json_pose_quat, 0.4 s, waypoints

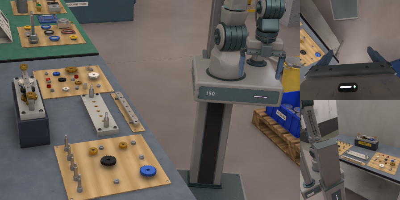R 402 55 314, 0 0 -100, 0 100 0, 110. Base. Camera 1723 -265 870, -89 -2 -46, -5 100 5
{"arm": {"position": [0.402, 0.055, 0.314], "rotation": [0.000, 0.000, -1.000, 0.000], "gripper": 0.110}, "base": [0.000, 0.000, 0.000]}

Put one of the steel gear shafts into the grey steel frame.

{"base": [0.017, -0.002, -0.241]}
